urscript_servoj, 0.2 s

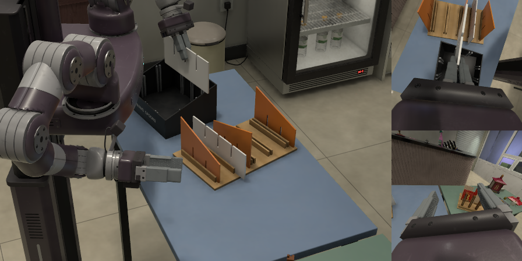R joints 104 66 31 133 -96 -77 105, 255 -298 296, 100 0 -7, 3 -91 41, 94. L joints 69 46 10 123 58 37 0, 248 362 221, 35 -48 -80, -81 -59 0, 8. Torso joints 881. Base. Camera 336 -1413 1187, -3 82 -58, 100 3 0
servoj([1.8134, 1.1601, 0.5446, 2.3164, -1.6696, -1.3426, 1.8367]) # right
rq_move(0) # right
servoj([1.1970, 0.8098, 0.1830, 2.1510, 1.0055, 0.6374, 0.0026]) # left
rq_move(233) # left
set_torso([0.881])
set_base([0.000, 0.000, 0.0000])

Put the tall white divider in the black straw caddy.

servoj([1.8125, 1.1605, 0.5449, 2.3160, -1.6680, -1.3439, 1.8363]) # right
servoj([1.2842, 0.8376, 0.1536, 2.1144, 0.8676, 0.6541, 0.0585]) # left
rq_move(255) # left
set_base([0.000, 0.000, 0.0001])
